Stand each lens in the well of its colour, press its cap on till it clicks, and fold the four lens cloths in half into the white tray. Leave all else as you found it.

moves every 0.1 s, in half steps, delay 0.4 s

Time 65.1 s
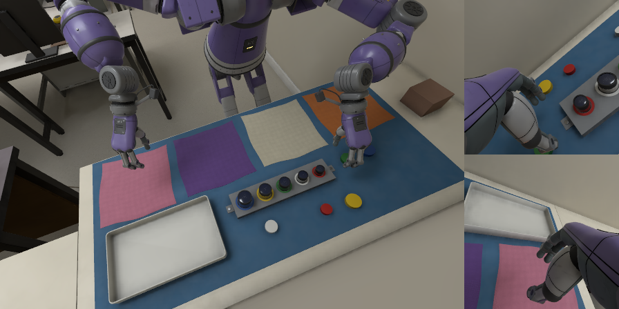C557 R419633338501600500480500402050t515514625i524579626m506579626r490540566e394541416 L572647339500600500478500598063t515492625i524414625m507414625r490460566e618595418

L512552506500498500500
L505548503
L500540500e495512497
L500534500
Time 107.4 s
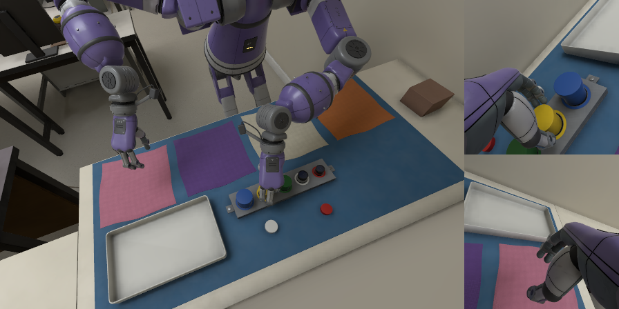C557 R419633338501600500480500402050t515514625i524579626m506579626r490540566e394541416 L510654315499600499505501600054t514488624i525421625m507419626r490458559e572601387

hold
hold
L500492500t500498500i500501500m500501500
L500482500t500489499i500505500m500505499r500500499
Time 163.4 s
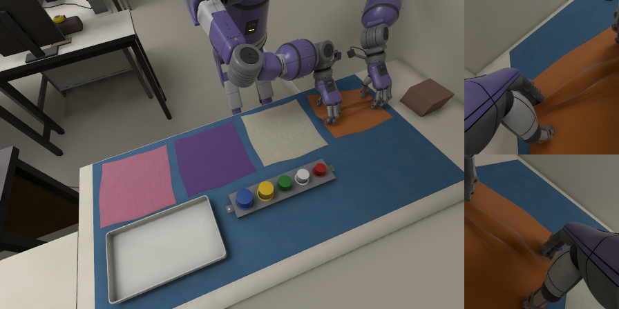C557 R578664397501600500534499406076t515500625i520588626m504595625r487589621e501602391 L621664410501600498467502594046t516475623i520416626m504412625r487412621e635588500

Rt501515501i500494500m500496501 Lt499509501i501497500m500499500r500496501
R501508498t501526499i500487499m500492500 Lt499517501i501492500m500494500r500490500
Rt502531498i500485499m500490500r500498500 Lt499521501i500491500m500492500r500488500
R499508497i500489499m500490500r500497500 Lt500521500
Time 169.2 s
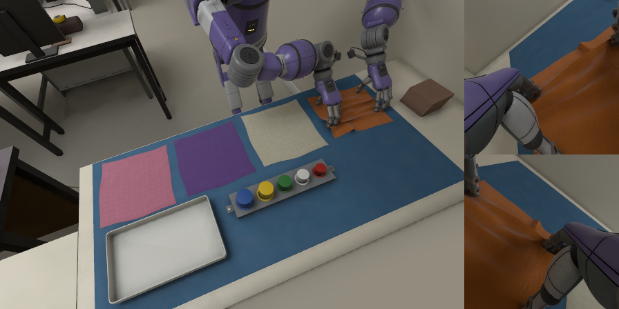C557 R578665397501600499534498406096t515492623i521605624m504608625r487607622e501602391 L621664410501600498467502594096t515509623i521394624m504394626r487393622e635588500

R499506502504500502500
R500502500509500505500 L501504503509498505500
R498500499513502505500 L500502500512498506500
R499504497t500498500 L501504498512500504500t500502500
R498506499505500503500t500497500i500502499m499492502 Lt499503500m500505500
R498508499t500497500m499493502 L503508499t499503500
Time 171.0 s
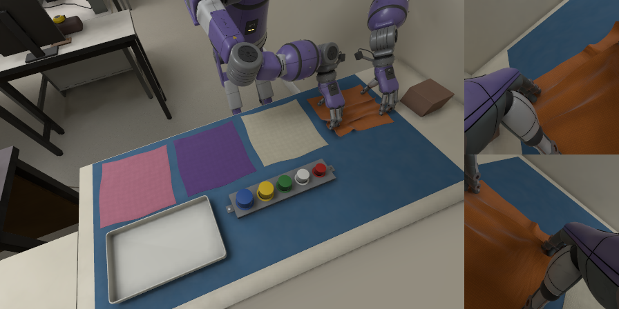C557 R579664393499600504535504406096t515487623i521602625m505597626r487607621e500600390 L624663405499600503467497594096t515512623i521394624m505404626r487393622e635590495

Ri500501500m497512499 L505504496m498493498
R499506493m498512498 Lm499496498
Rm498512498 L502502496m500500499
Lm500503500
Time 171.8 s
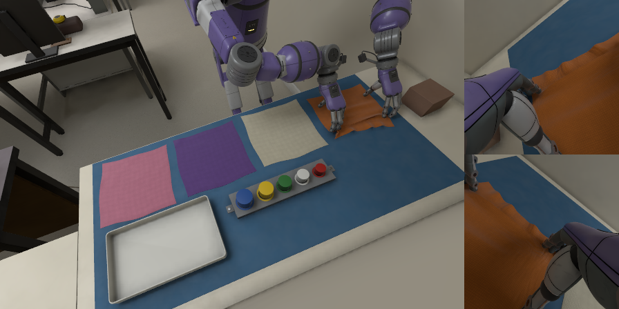C557 R579664391499600504534504406096t515488623i521606624m503606626r487607621e499600389 L626664402499600504467496594096t515512623i521395624m502386623r487393622e635591493

Lm501507501
Rm500504499 Lm501507501
Rm500503500
Li500499500m501506502
R499496497m500502500 L500496500
R499486497m500501500 L500486500
R499476497 L500478500m500505501
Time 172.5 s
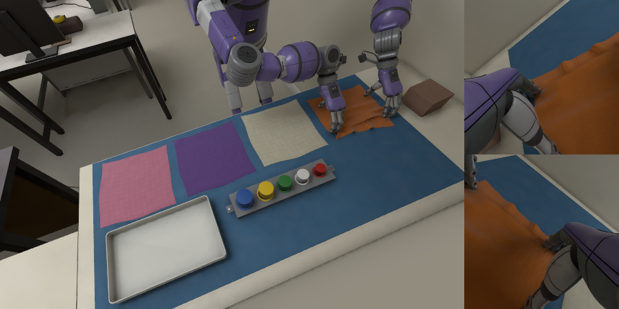C557 R579664391499600504534504406096t515488623i521606624m504610624r487607621e499600389 L626664402499600504466496594096t515512623i521395625m504392625r487393622e635591493

R500472500m500497501 L500474500m499499499
R500480500m500496501 L500480500m499497499
L500490500m500496499
hold
R500500500
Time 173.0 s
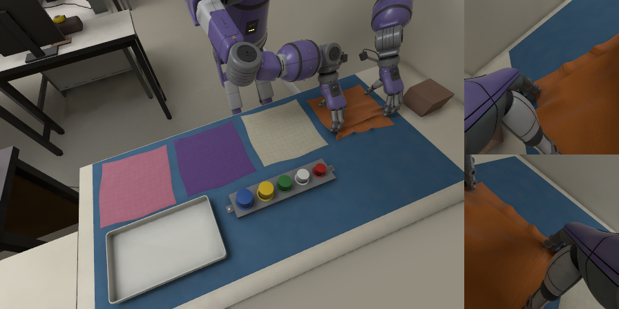C557 R578662390498600504534505406096t515488623i521605624m504611625r487607621e499599389 L626662402499600504466495594096t515512623i521394624m505397627r487393622e635590494

Ri500499500m500499500r500499500 Li500502501
Rt500506501i500494501m500493500r500493500 Lt500495501i500510501m500506500r500506500
R503500499t500511502i500489501m500488500r500488500 L498500499t500489501i500515501m500512500r500512500
Rt500514501i500492500m500489500r500488500 Lt500488501m500512500r500512500
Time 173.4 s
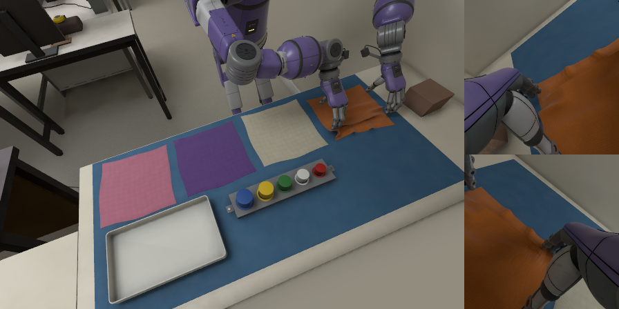C557 R578659390498600505534505406096t515488623i521605624m504607626r487607621e499597388 L626659402499600505466495594096t515512623i521394624m504394625r487393622e635589494

R503498499500502500500t500513500i500495499m500489500r500488500 L496498500t500487500i500510500m500512500r500512500
R504498497t500510500i500493499m500488500r500488500 L493498501t500488500i500512500m500512500r500512500
R504500497498502499500t500511500i500491500m500488500r500488500 L493498501497502501500t500488500i500512500m500512500r500512500
R504502497t500505500i500490500m500488500r500494500 L493500501t500489500i500504500m500511500r500510500
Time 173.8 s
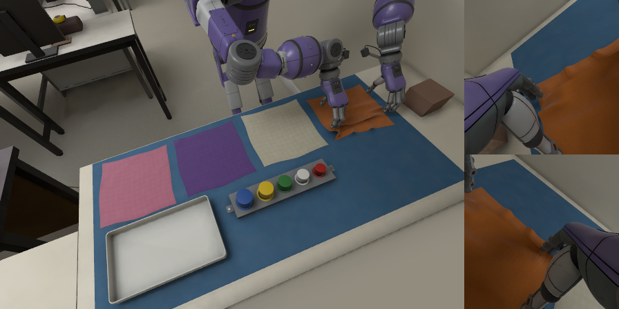C557 R579659390498600505534505406086t515496625i521595627m504598626r488598621e499597388 L626659402499600505466495594084t515504624i521407626m504403625r487402622e635589494

R503504499498500499500t500503500i500491500m500495500r500495500 L491500500498502499500t500496500i500503500m499505500r500505500
R503506499498502499500t500503500i500497500m500496500r500496500 L491504500t500497500m499503500r500503500
R501508498498502499500i500497500 L491506500498502499500t500498500i500503500
R501510498498502499500t500504500 L495508502t500488499i500508499m500504499
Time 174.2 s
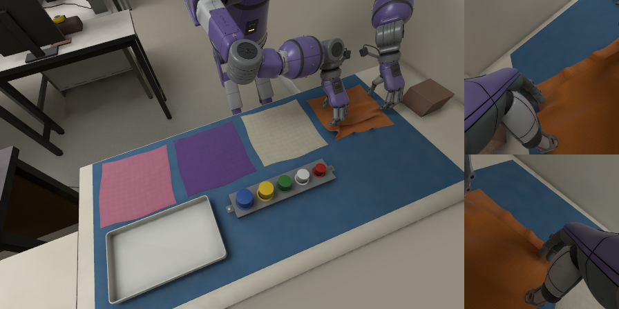C557 R579658389499600504533504406060t515510625i521585626m504584626r488583621e500597389 L624658402499600504467496594055t515489624i521420625m505417625r487417622e635589494

R500510500t500502500i500497500m500499500 L496510503498502499500t500498500i500502500m500501500
R500508500498502499500t500511499i500492499m500496499 L497512501t500502500i500498500
R500508500496502498500t500503499i500498499m500499499 L498510499498502499500
R500508500t500499500i500502500m500501500 L500510500t500503500
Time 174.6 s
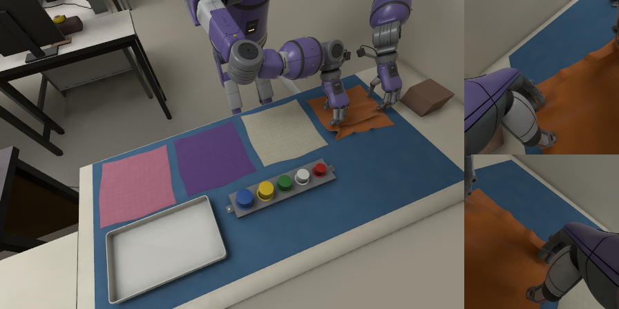C557 R580660389499600503532503405051t515513625i521579626m504578626r488579621e500598389 L622659402499600502468498595047t515485624i521423626m504422625r487421622e635589494

R499508502 L502508501497500501500
L500506500498500499500
R500504500497502501500 L500506500498502499500
R500504500
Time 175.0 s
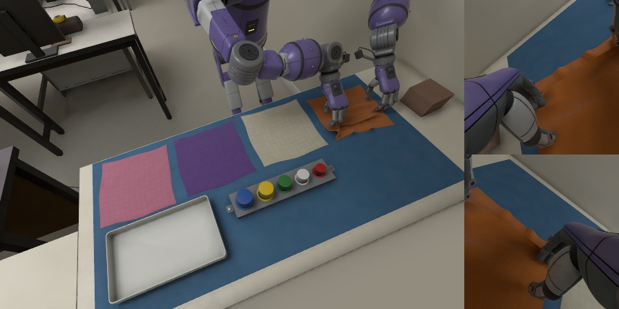C557 R580661389500600501531501405040t515520624i521574625m504576625r488578621e501599390 L622661402500600501469499595046t515484624i521423625m504423625r487421622e635590494

L500504500
L500502500
hold
hold
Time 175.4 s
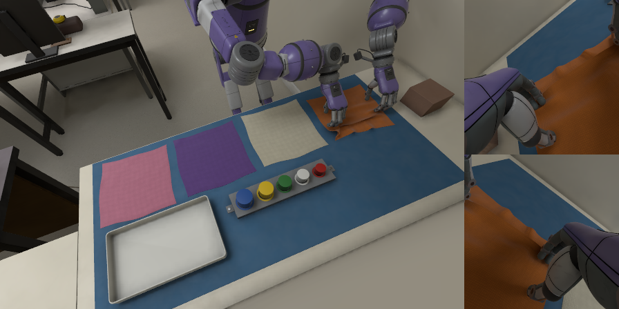C557 R580662389500600500530500405047t515516624i521578626m504578625r488578621e501599390 L622662402500600500470500595047t515484624i521422625m504423625r487421622e635590495

hold
R500504500 L500502500
R500506500 L500506500
R500508500 L500508500
R500508500 L500508500
R500508500 L500506500
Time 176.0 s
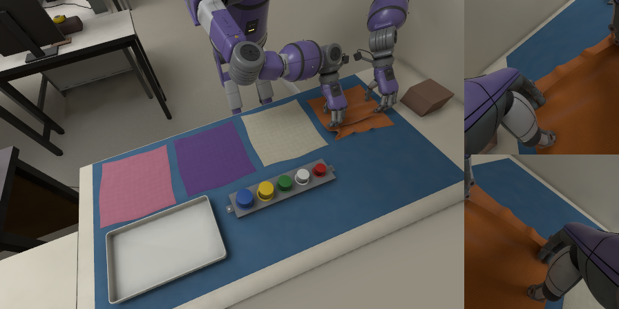C557 R580663389500600500530500405047t515516624i521578626m504578625r488578621e501600390 L622663402500600500470500595047t515484624i521422625m504423625r487421622e635591495

R500506500 L500506500
R500508500 L500508500
Lm501499500
L499508502
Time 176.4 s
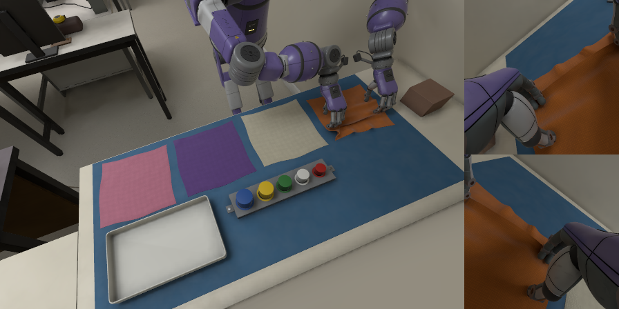C557 R580664389500600500530500405047t515516624i521578626m504578625r488578621e501600390 L622664402500600500470500595047t515484624i521422625m504423625r487421622e635591495

hold
R500506500
Ri501500499 Lm500499501
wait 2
Rt500501500 Lt500499500r500501500
Rt500505500i499496501m500495500r500495500 Lt500495500i500505500m500504500r500505500
R500506500502500501500
Rr500495500 Lm500505500r500505500
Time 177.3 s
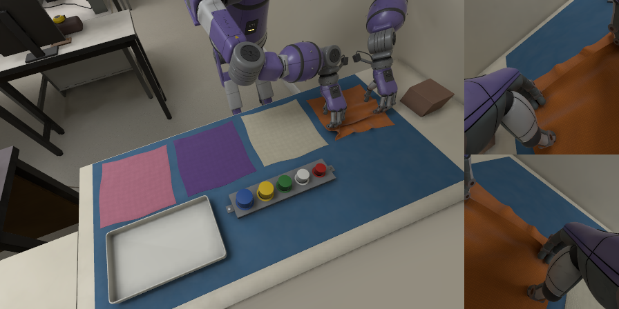C557 R580664389500600500530500405047t515516624i521577625m504578625r488578621e501600391 L622664402500600499470501595047t515484624i521422625m504423625r487421622e635591494

R500508500t500505500i500494500m501500500r500495500 Lt500495500i500505500m500505500r500505500
Rt500505500i500494500m500501500r500495500 Li500505500m500505500r500505500
Ri500494500r500495500 Lt500495500i500505500m501500500r500505500
R499506502t500506500i500498500r500495500 Lt500495500i500506500r500505500
Rt500506500r500495500 Li500506500r500505500
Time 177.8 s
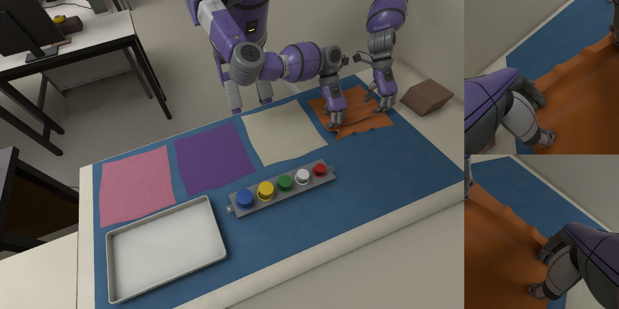C557 R580664389500600500530500405041t515519625i521574626m504576625r488573622e501600390 L622664402500600499470501595043t515483624i521425625m504424625r487427622e635591494

R499508502t500506500r500495500 Lt500494500i500502500r500505500
Rt500506499i500498499r500495500 L499508502t500494500i500502499m499500500r500505500
Rt500507499r500495500 L501508503502500501500t500495500r500505500
Rt500507499r500495500 Lt500494499r500505500
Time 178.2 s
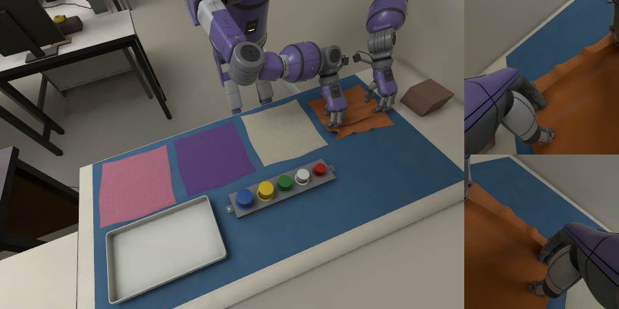C557 R580664389500600500530500404038t515522625i521574626m504576625r488567622e501600390 L622664402500600499470501595038t515480625i521428626m504424625r487432622e635591494

R500506500t500506499i500496500m500498500r500508500 Lt501493500i500501500r500506500
Rt501510497i500495499m500497499 Lr500506500
Rt501512497i500493499m500495499 Lt501498499r499500500
R500506500r500502500 L500508500t501492498i500504500m500503500r500490500
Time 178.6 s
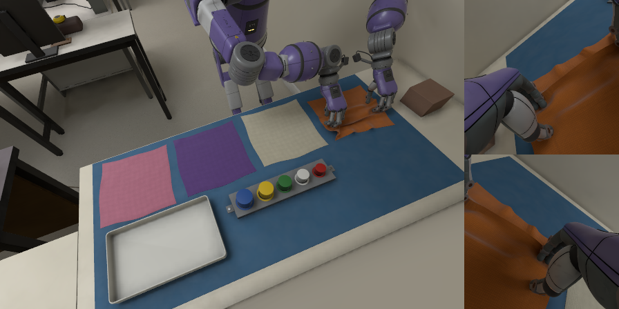C557 R580664389500600500530500405036t515525625i521573625m504577625r488560622e502600391 L622664402500600499470501595033t514475625i521430625m504424625r487440622e635591494

R500506500 L500506500t501487497i500507499m500505500
R499508502t500503499 Lt501486496i500507498m500505499
Ri500496499m500498500r500499500 L501506503t501491497
Rt500502500i500496499 Lt500495498i500503499
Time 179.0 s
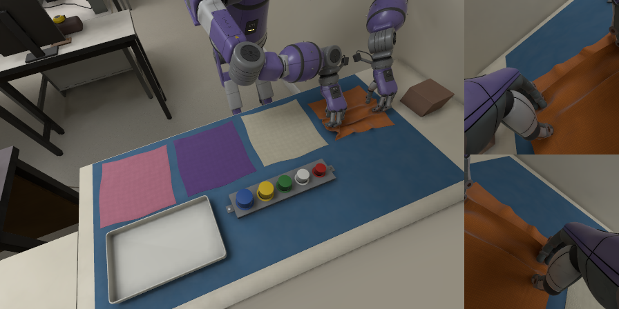C557 R580664389500600500530500404023t516534623i521570625m504575625r488569622e502600391 L622664402500600500470500595032t515474625i521430625m504424625r487444622e635591495

L502506501t500498500r500501500
hold
Rt499502500i500496500r500499500 L501508503
Rm500498500 Lm500502500
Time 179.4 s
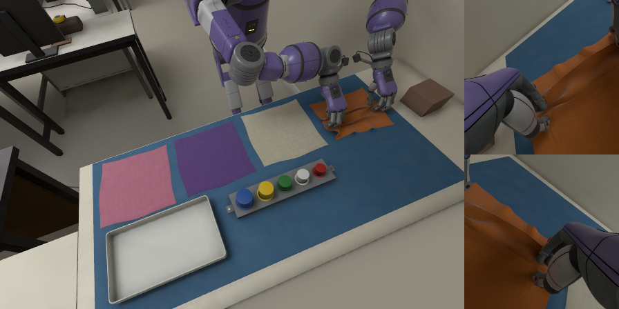C557 R580664389500600500530500404018t516538622i521568625m504573625r488567622e502600391 L622664402500600499470501595012t516460621i521437624m504428624r487434622e635591494

Li500502500
Rt499503499i500495499m500497500r500499500
Rr500499500
Rr500499500 Lt499499500
R499506502r500499500 L501508503
R499506502
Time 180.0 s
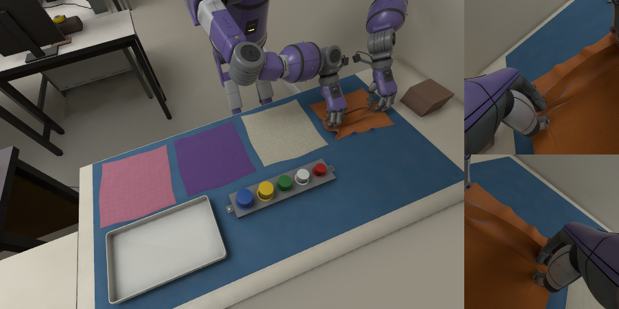C557 R580664389500600500530500404016t516539622i521567625m504572625r488566622e502600391 L622664402500600499470501595011t517459622i521437624m504428624r487435622e635591494

Ri499497499r500499500
R499508502 Li500502500r500501500
Rm500498500
Ri500497500 Lm500502500
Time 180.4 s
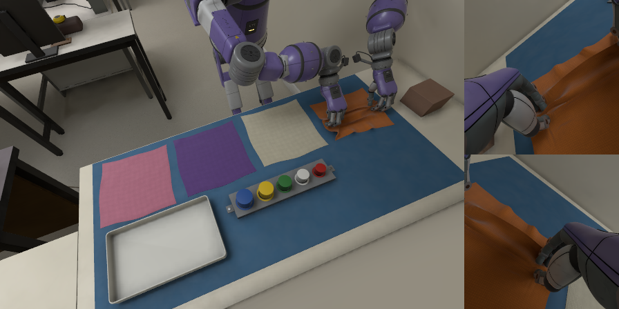C557 R580664389500600500530500404011t516541621i521565625m504570625r488565621e502600391 L622664402500600499470501595011t516459622i521438624m504428624r487435622e634591495

Lt499498499
Lm500502500
Rt500501500
Ri500497499r500499500 Lt500498500
Rt501504499i500495499m500498500 Lt500496499i500504499m500502500
R498506504t501512495i500490497m501495499 L501506503t501487495i499509497m500505499
Rt502516493i500488496m501493498 Lt502482492i499512496m501507498r500501500
Rt502514493i500488496r500499500
Ri499488496 Lt501485493i500511496m500504499r500502500
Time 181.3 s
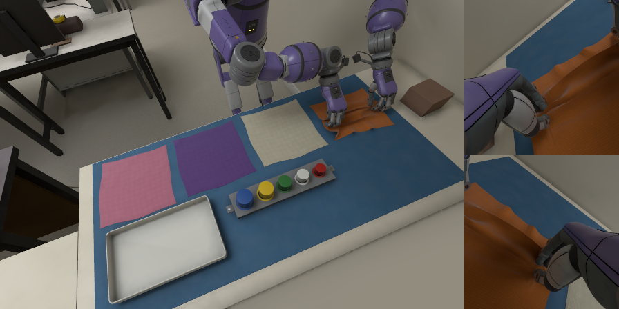C557 R580664389500600500530500404010t516542621i521564624m504569624r488564621e502600391 L622664402500600499470501595010t516459622i521438624m504430624r487436622e635591494

Rt502512495m500495499r500499500 Li500512496m500502500
Lt501484493m500502500
Ri499487496r500499500 Li499513496r500501500
R498504504t502512495i500486496m500495499r500498500 Lm500502500r500501500
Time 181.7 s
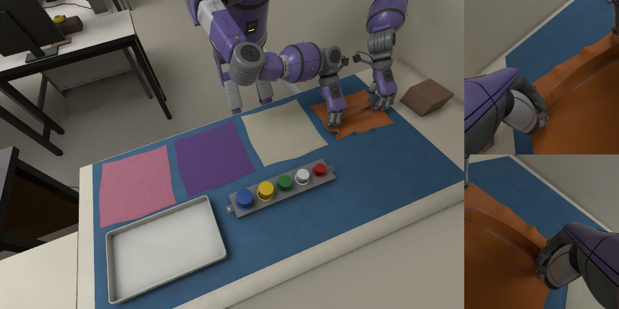C557 R580664389500600500530500404001t516548619i521562624m504566624r488563621e502600391 L622665402500600499470501595003t517455621i520440624m504435623r487437622e634591494

Rt502512494i500485495 Lt501484492i499514495r500502500
R499506502m500495499 L501506503i500515495m500502500
Rt502512494i499484494r500498500 Lt502483492
L501504503
Rm500496498 Lr500501500
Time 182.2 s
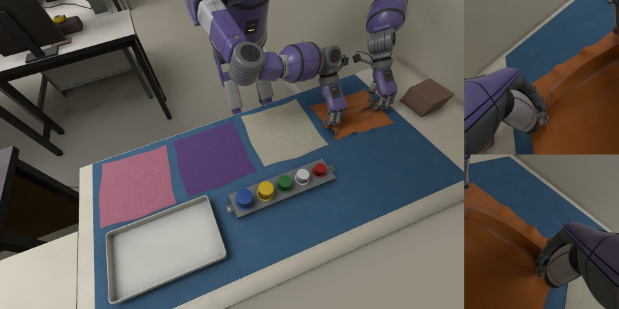C557 R580664389500600500530500405000t516550619i521562625m504563624r488561621e501600390 L622664402500600499470501595000t516454621i520439624m504438623r487439622e635591494

Rm500495498 Li499516495m500502500
Rt503512494
Lt501483491m500502499r500501500
Lt501482491i499517494m500502499
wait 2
R501504503 L499504502
R501500503 L499500502
R499494502 L501494503
R499490502i498486495r500499500 L501490503r500501500
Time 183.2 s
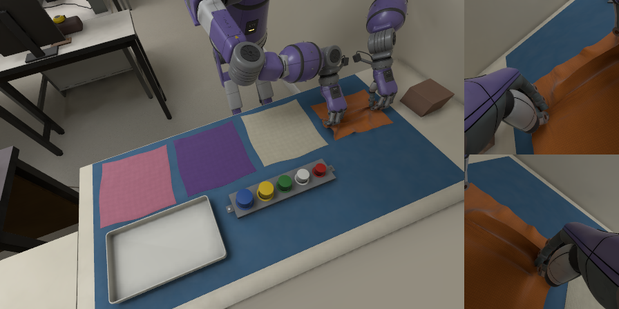C557 R580664389500600500530500404000t515552619i522561625m504562624r488559621e501600390 L622664402500600499470501595000t517453621i522439625m504440623r487442622e635591495

R499486502 L500484500
R500482500t503510495 L500480500t502482491
R500480500 L501478498
R500480500i499488495m500496499 L501480498
R500482500r500499501 L500484500
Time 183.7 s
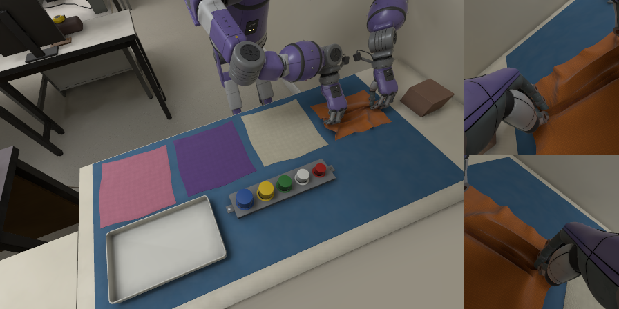C557 R580663389500600500530501405000t515554618i521556623m504561623r488558621e501599390 L622663403500600500470500595000t517453621i522440625m504440623r487442622e635591495

R498486499 L499486502m500502499
R498490499t504511495 L500490500
R500494500 L500494500
hold
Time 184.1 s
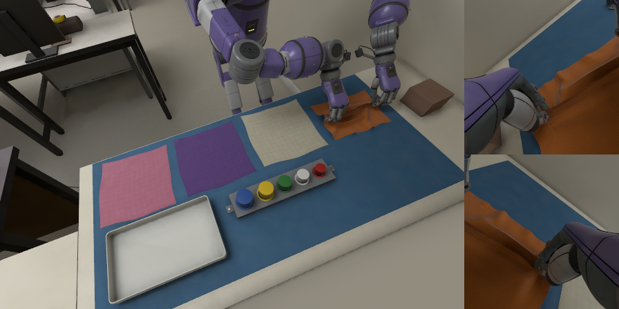C557 R580659389500600501530501405000t514554618i521557624m504560623r488558621e501597389 L622659402500600500470500595000t517453621i522440625m504440623r487443622e635589496

Ri500487495
hold
Ri499487495
Rt504511494m501495498r499499500
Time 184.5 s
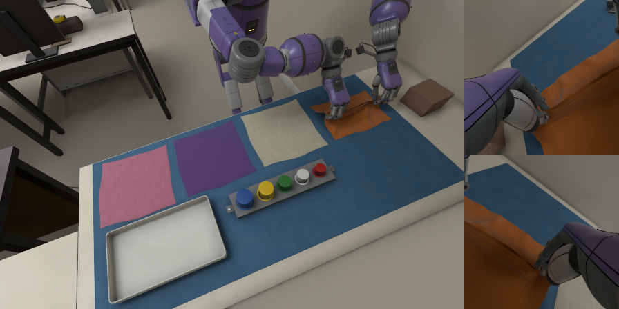C557 R580657389500600501530501405000t513554619i521557624m504560624r488557622e501596389 L622657402500600500470500595000t517453621i522440625m504440623r487443622e635588496

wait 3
R500496500 L500494500t501483492i498516494m500502500
R500490500t504509496i499489496m500496499 L500488500t501485493i498515495m500501500
R500482500t504507496i499490496 L500482500t501486494i499514495
R500476500t504507497m500497499 L500478500
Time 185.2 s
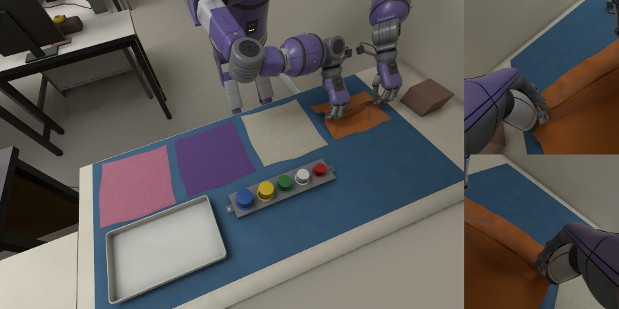C557 R580657389500600501530501405000t514554619i521556624m504560624r487556622e501596389 L622657402500600500470500595000t517453621i522440625m504440623r487443622e635588496

R500470500m500497499 L500472500t501487494r500501500
R498466499t504507497 L500466500t501487494i499514495
R498460499t504506497i499491497 L500460500
R500454500 L500454500
